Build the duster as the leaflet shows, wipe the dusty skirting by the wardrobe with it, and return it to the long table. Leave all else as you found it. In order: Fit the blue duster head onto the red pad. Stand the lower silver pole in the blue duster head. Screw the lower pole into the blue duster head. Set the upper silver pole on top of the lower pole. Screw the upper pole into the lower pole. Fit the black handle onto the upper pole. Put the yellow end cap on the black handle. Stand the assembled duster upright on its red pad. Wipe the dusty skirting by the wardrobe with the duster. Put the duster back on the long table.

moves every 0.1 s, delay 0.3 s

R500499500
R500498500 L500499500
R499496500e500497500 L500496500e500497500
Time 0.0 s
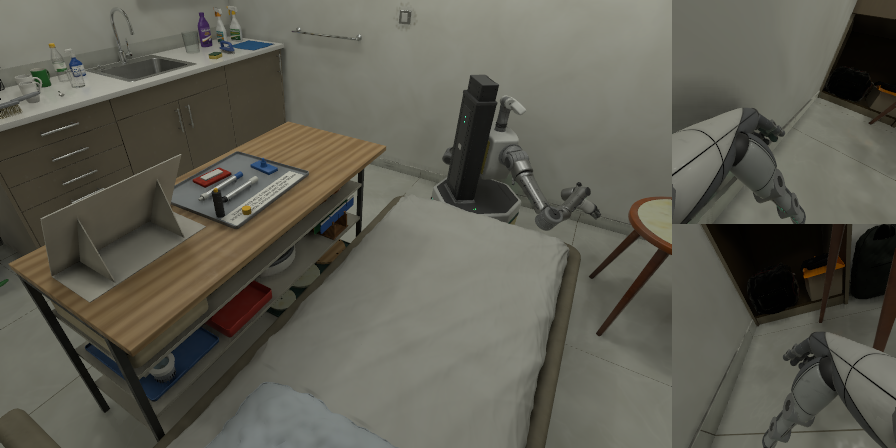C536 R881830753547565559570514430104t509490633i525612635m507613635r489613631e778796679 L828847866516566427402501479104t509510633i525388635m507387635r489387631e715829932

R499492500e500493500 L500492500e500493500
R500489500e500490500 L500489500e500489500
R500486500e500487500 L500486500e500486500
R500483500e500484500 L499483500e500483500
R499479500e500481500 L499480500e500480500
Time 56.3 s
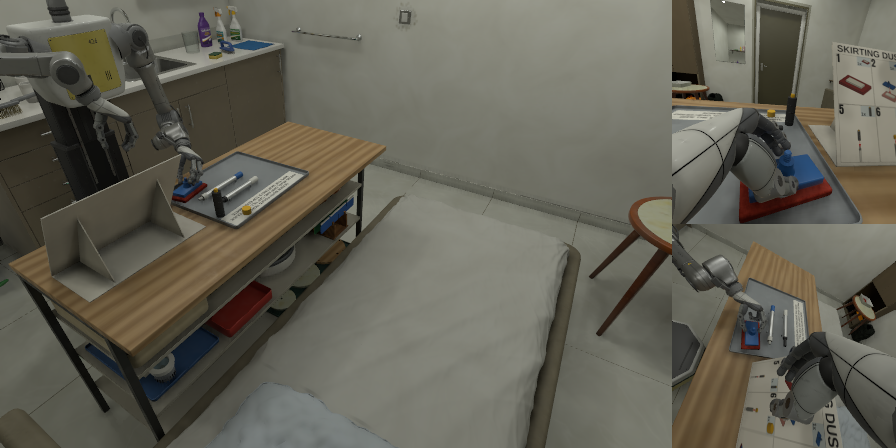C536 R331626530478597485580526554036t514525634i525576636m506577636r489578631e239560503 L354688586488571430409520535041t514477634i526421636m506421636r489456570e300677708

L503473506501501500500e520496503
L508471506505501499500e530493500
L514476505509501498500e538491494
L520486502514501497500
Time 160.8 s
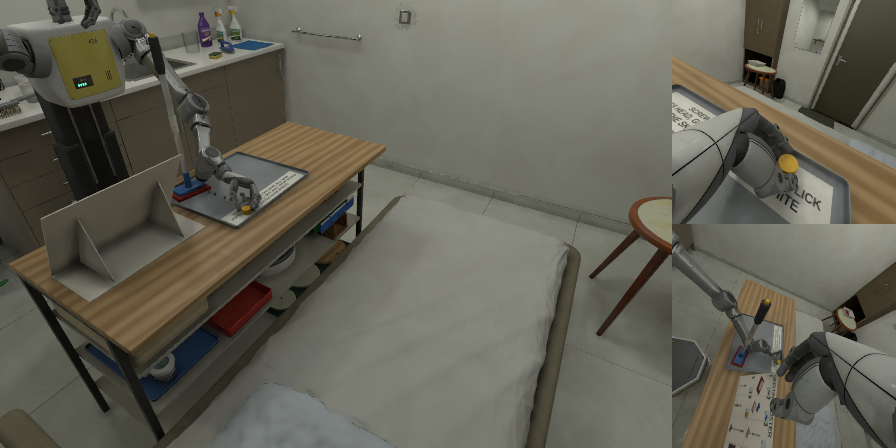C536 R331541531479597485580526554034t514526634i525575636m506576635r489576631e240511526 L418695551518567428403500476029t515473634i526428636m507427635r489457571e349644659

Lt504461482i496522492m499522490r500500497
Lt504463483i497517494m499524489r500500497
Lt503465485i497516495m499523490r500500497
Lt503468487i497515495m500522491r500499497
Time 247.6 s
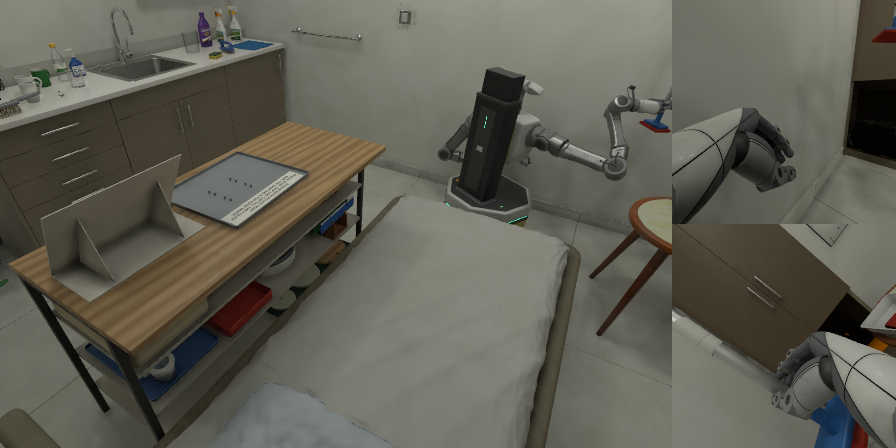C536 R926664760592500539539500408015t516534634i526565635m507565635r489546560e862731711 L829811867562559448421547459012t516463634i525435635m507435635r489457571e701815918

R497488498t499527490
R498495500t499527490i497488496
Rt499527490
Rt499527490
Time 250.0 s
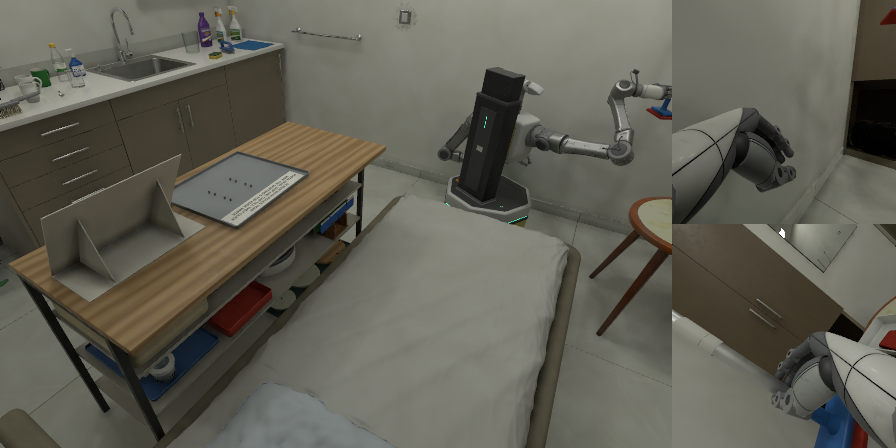C536 R924651757595500531531500405015t516534634i526565635m507565635r489546560e859718711 L829811867562559448421547459012t516463634i525435635m507435635r489457571e701815918

Rt500528489
Rt500528489
Rt500528489
Rt500528489
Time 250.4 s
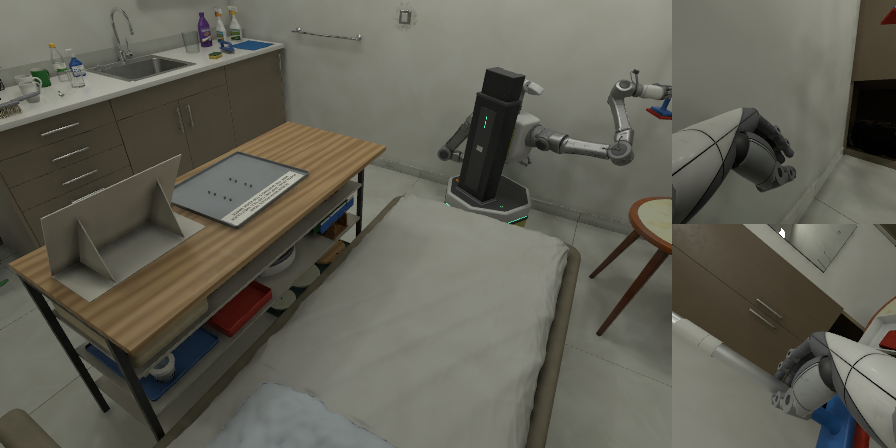C536 R924651757595500531531500405015t516534634i526565635m507565635r489546560e859718711 L829811867562559448421547459012t516463634i525435635m507435635r489457571e701815918

Rt500528489
Rt500528489
Rt500528489
Rt500528489 B498503500
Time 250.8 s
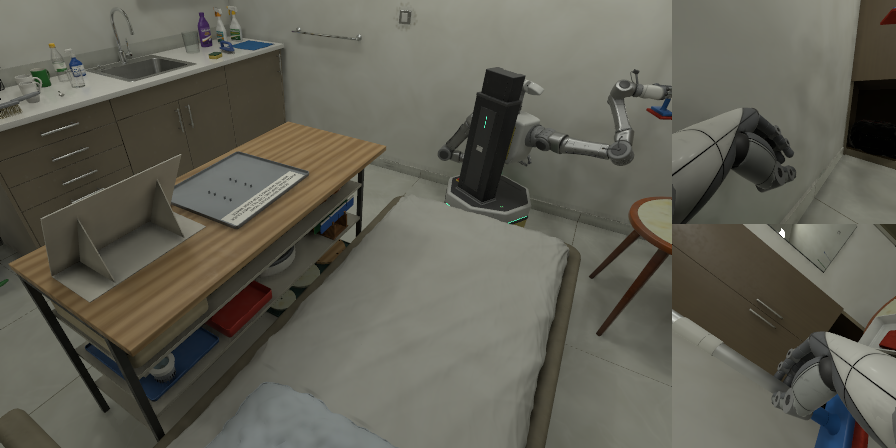C536 R924651757595500531531500405015t516534634i526565635m507565635r489546560e859718711 L829811867562559448421547459012t516463634i525435635m507435635r489457571e701815918

Rt500528489 B495508500
Rt500528489 B490515500
Rt500528489 B487521500
Rt500528489 B483526500
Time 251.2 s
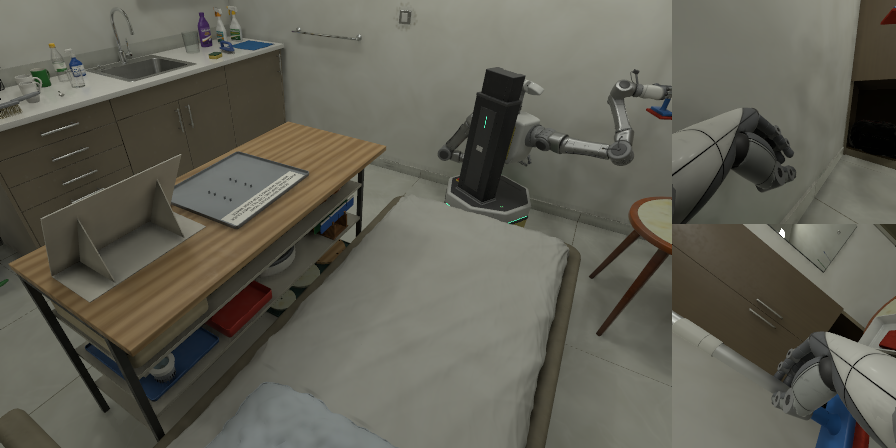C536 R924651757595500531531500405015t516534634i526565635m507565635r489546560e858718711 L828811867562559448421546459012t516463634i525435635m507435635r489457571e700815918

Rt500528489 B480531500
Rt500528489 B476536500
Rt500528489 B474541500
Rt500528489 B471545500
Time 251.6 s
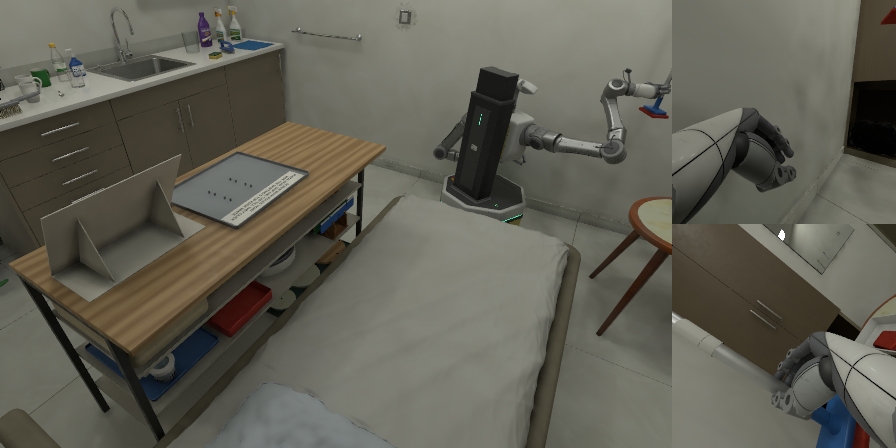C536 R914651763595500531531500405015t516534634i526565635m507565635r489546560e847718718 L818811873562559448421546459012t516463634i525435635m507435635r489457571e689815924

Rt500528489 B469549500
Rt500528489 B466553500
Rt500528489 B464556499
Rt500528489 B462559499
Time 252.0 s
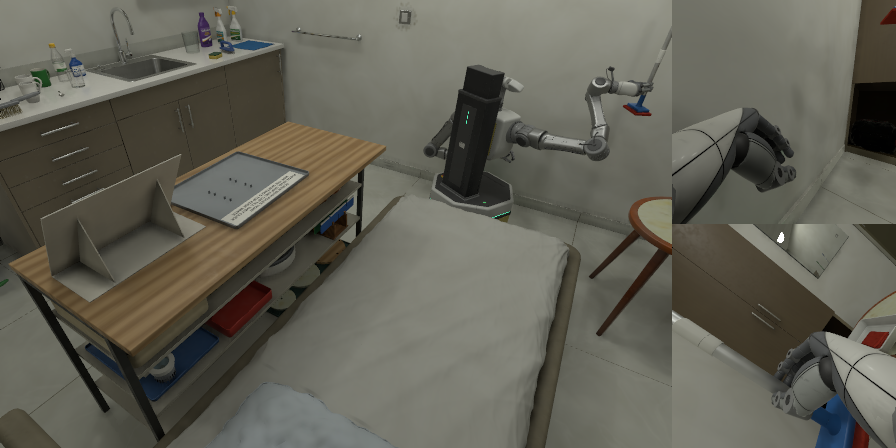C536 R895651773595500531531500405015t516534634i526565635m507565635r489546560e828718728 L800811883562559448421546459012t516463634i525435635m507435635r489457571e669815935

Rt500528489 B461560500
Rt500528489 B460562500
Rt500528489 B459563500
Rt500528489 B459563500
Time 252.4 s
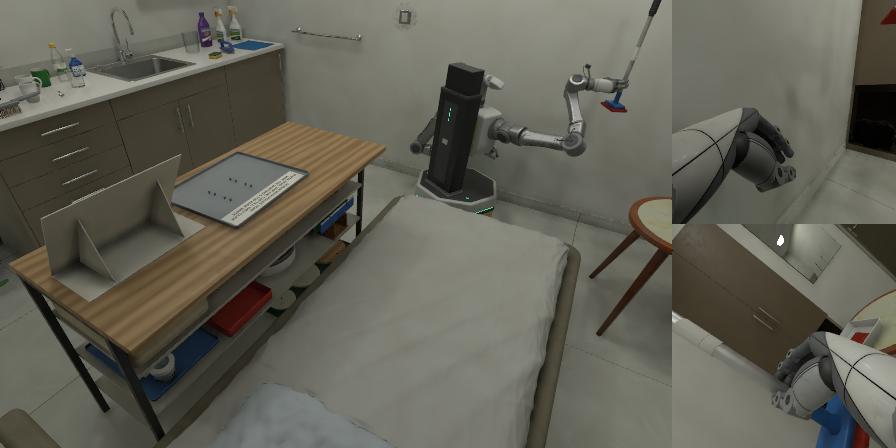C536 R870650787595500531531500405015t516534634i526565635m507565635r489546560e802718743 L775811897562559448421547460012t516463634i525435635m507435635r489457571e644815950

Rt500528489 B460563500
Rt500528489 B460563500
Rt500528489 B461561500
Rt500528489 B462559500
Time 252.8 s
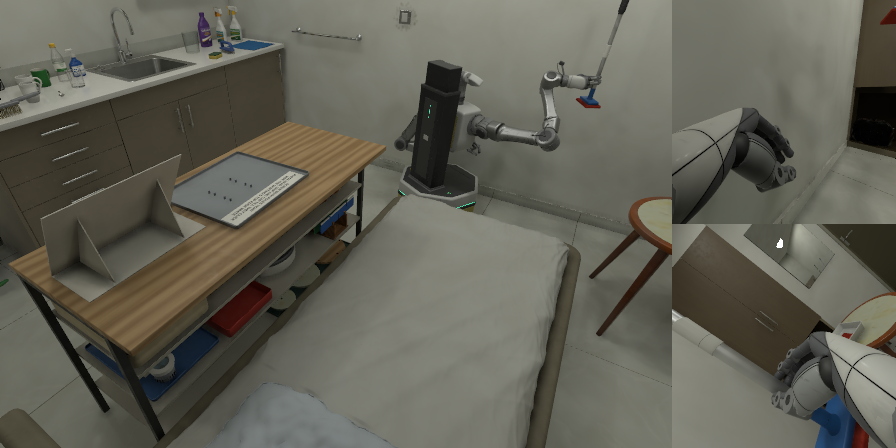C536 R843651802595500531531500405015t516534634i526565635m507565635r489546560e775718758 L748811912562559448421547460012t516463634i525435635m507435635r489457571e617815965

Rt500528489 B463557500
Rt500528489 B465554500
Rt500528489 B467550500
Rt500528489 B470547499
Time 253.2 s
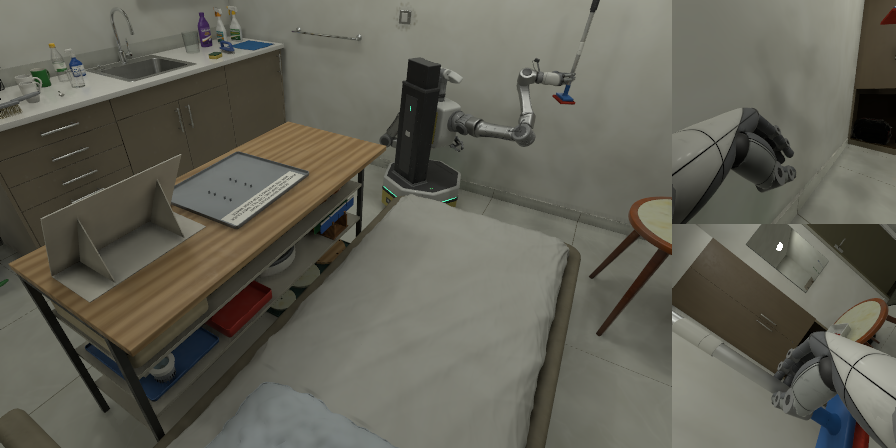C536 R817651817595500531531500405015t516534634i526565635m507565635r489546560e749718773 L722811927562559448421547460012t516463634i525435635m507435635r489457571e591815980

Rt500528489 B473543500
Rt500528489 B476538500
Rt500528489 B479533500
Rt500528489i497487495 B482528500
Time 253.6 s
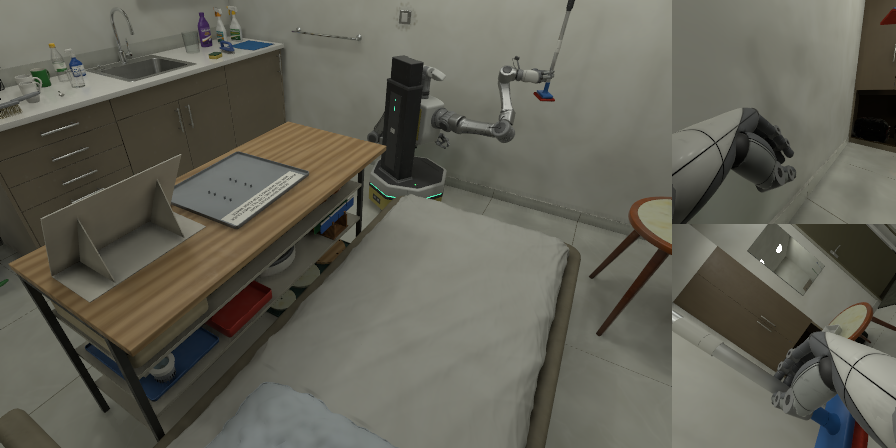C536 R795651829595500530530500405015t516534634i526565635m507565635r489546560e728718785 L700811940562559448421547460012t516463634i525435635m507435635r489457571e570815992

Rt500528489 B485522500
Rt500528489 B489517500
Rt500528489 B493511500
Rt500529489m499486494 B497505500
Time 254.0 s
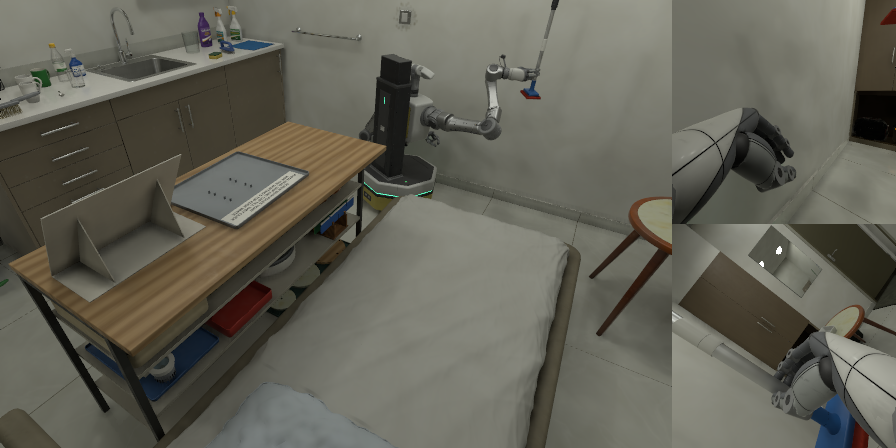C536 R781650837595500531531500405015t516534634i526565635m507565635r489546560e715718792 L686811948562559448421547460012t516463634i525435635m507435635r489457571e558815999

Rt500529489 B497502498
Rt500529489 B493504495
Rt500528489 B487507492
R496496501t500528489 B481511488
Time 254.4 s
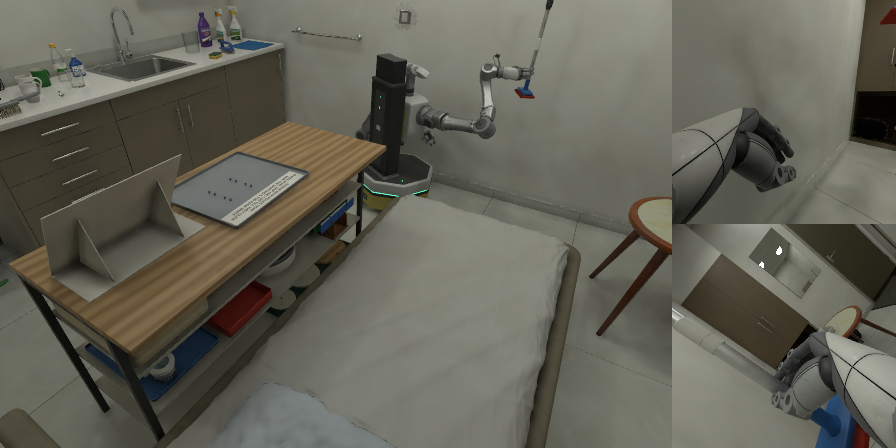C536 R777651840595500530530500405015t516534634i525565635m508565635r489546560e712718793 L682811950562559448421547460012t516463634i525435635m507435635r489457571e554815999

Rt500527490m498487494 B476514484
Rt500527490i498488495 B471517481
Rt500527490 B466520478
Rt500527490 B460523474
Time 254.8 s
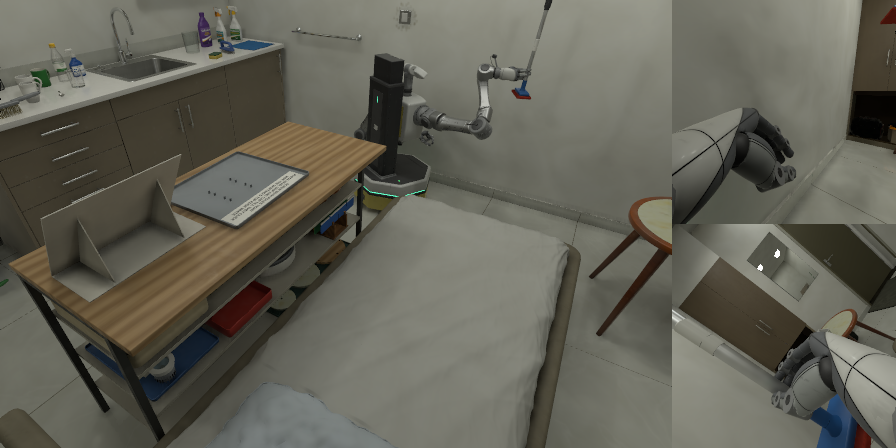C536 R768651835596500528528500404015t516534634i525565635m508565635r489546560e699718790 L676811948560559446420546462012t516463634i525435635m507435635r489457571e549815999

Rt500529489i498486495 B456526471
Rt500530488m500486493 B452529468
Rt500530488 B448532466
Rt500530488 B445533463
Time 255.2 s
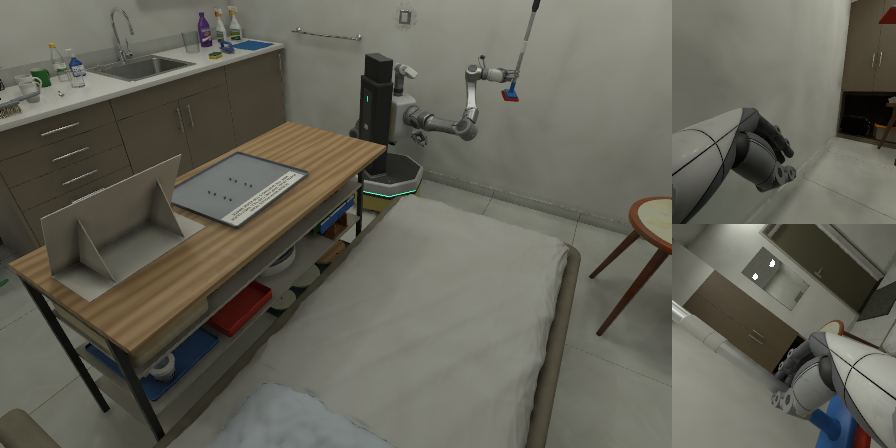C536 R745651825598500521521500402015t516534634i525565635m506564635r489546560e671718785 L661811944556559442418546467012t516463634i525435635m507435635r489457571e537815999

Rt500529488 B443535462
Rt500529489 B441536460
Rt500529489 B438538459
Rt499529489i499487495m499487494 B437539458
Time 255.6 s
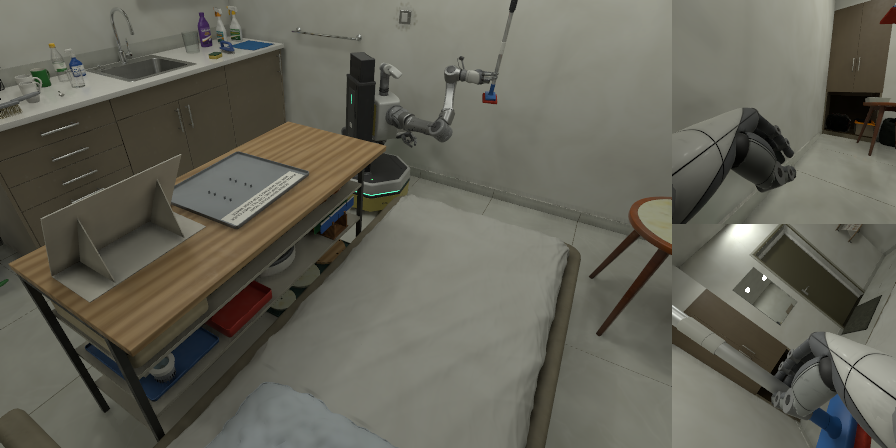C536 R709650814599500511511500401015t516534634i525565635m507565635r489546560e631718782 L638811941550559436415547476012t516463634i525435635m507435635r489457571e521815999

Rt499528489 B435540457
Rt499528490 B435539457
Rt499527490i498488496 B436539457
Rt499527490i498489496 B437539458
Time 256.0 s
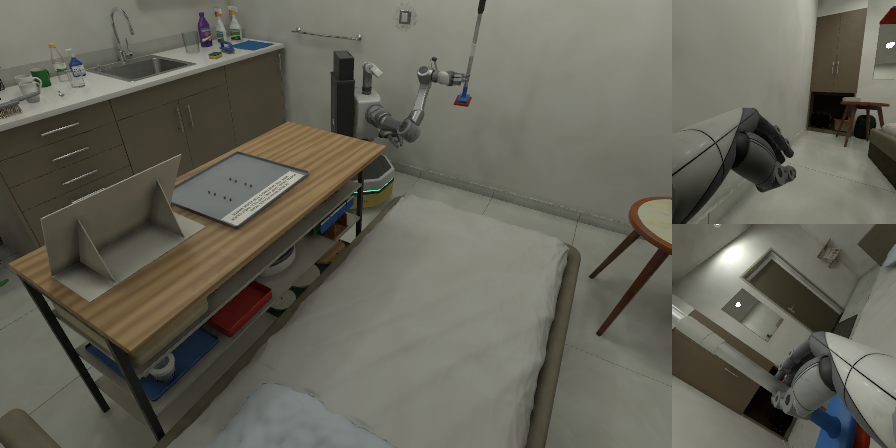C536 R665651806600500499499500400015t516534634i525565635m508565635r489546560e583718784 L610811941542559431413547487012t516463634i525435635m507435635r489457571e503815999

Rt499527490m498488494 B438538459
Rt499526490 B439537460
Rt499526490i498490496 B441536461
Rt499526490 B445534463
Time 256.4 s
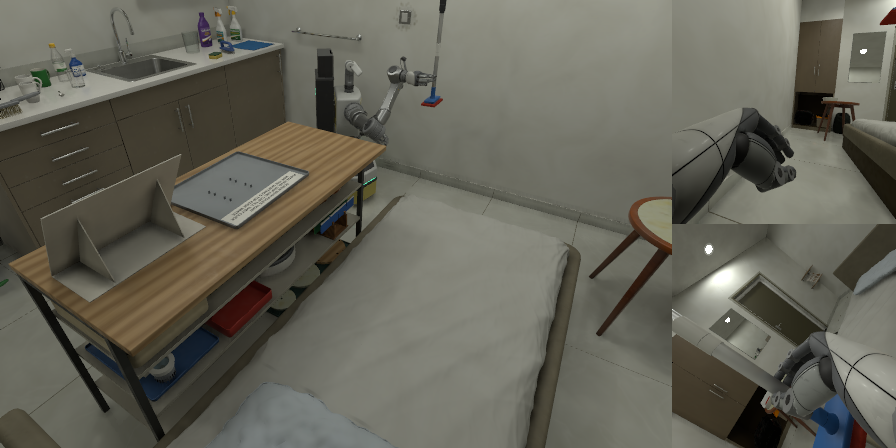C536 R620651803599500486486500401015t516533634i526565635m508565635r489546560e536718791 L582811944533559426412547498012t516463634i525435635m507435635r489457571e488815999

Rt499528490i498489496m499487494 B448532465
Rt500529489i498488496 B452529467
Rt500529488i498487495 B455526470
Rt500529488 B460524474
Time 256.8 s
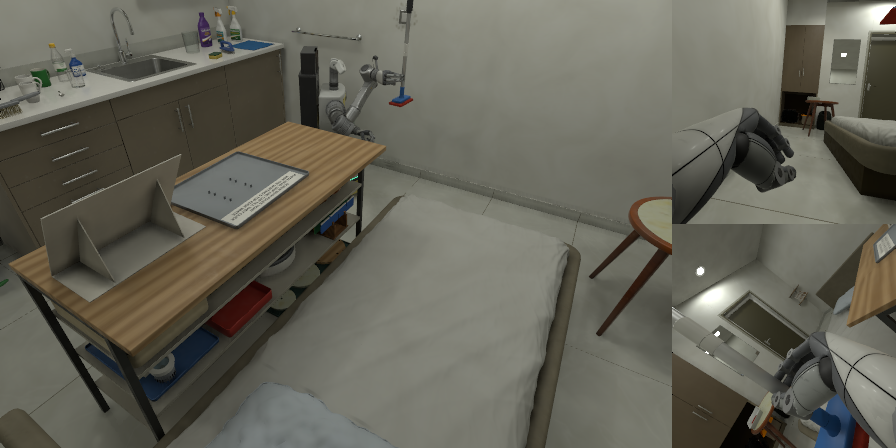C536 R579650805597500475475500403015t516533634i526565635m507564634r489546560e496718802 L557811949524559423412547508012t516463634i525435635m507435635r489457571e475815999

Rt499528489 B465521477
Rt499528489i498488496 B470518480
Rt499528489 B474515483
Rt499528489 B480511487
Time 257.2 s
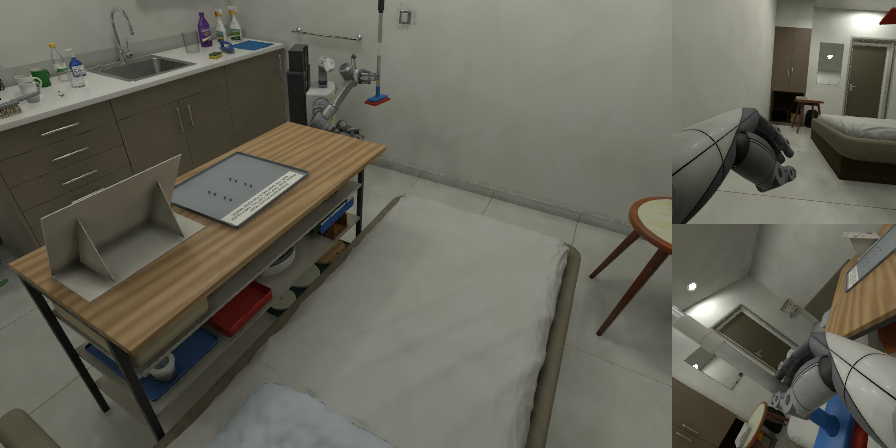C536 R549650810594500467467500406015t516534634i526565635m507565635r489546560e467718813 L539811955518559421413547515012t516463634i525435635m507435635r489457571e468815999

Rt499527490 B486508491
Rt499527490 B492504495
Rt499527490
Rt499526490
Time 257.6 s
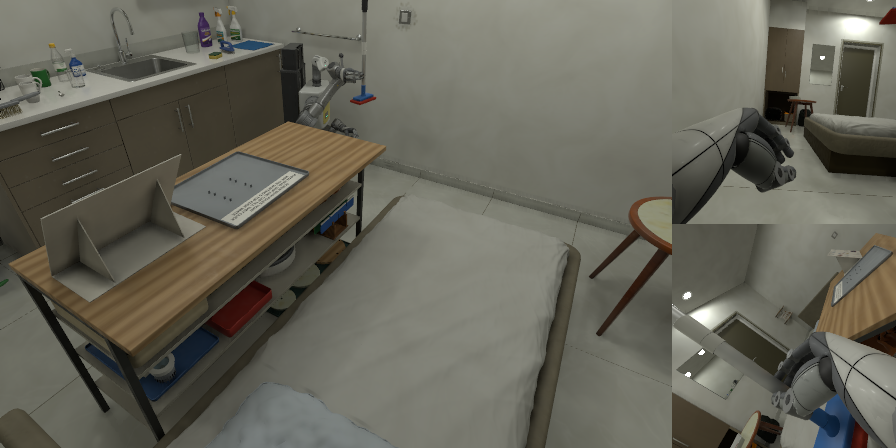C536 R532650813593499463463500407015t516534634i526565635m507565635r489546560e453718820 L530811959514559420414547519012t516463634i525435635m507435635r489457571e464815999

Rt499526490i498489496
Rt499526490m499488494
Rt499526490
Rt499526490
